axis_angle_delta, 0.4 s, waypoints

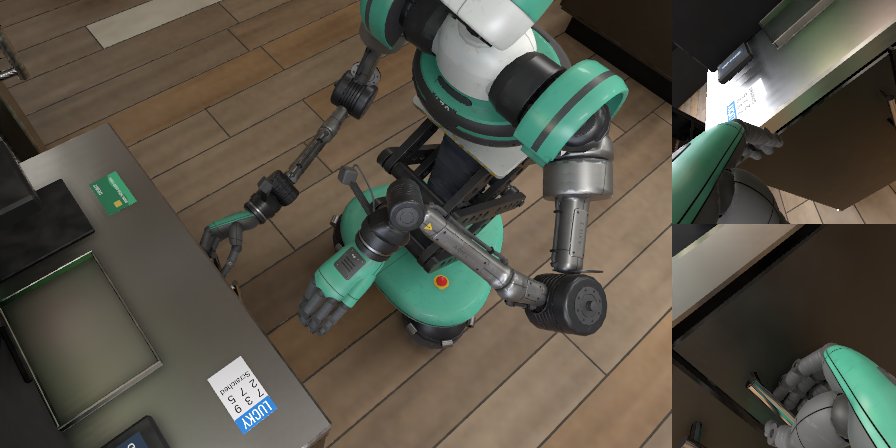R 657 -87 696, 68 66 -31, 70 -72 0, 19, tips 15 30 125, 21 64 125, 4 63 125, -12 64 122, -28 67 109. L 556 162 878, 0 0 -100, -100 0 0, 96, tips 15 12 123, 21 -106 124, 4 -106 125, -12 -107 122, -28 -104 102. Camera 792 403 1654, -36 -38 -85, -78 62 5

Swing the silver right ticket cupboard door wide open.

right position: 0.2 0.2 -0.1; rotation: -0.51 0.71 0.49 0.1; gripper: 0.5; thumb: 0.0 0.8 0.0; index: 0.0 -0.7 0.0; middle: 0.0 -0.8 0.0; ring: 0.0 -0.9 0.0; little: 0.0 -0.8 0.0
left position: 0.0 0.0 0.0
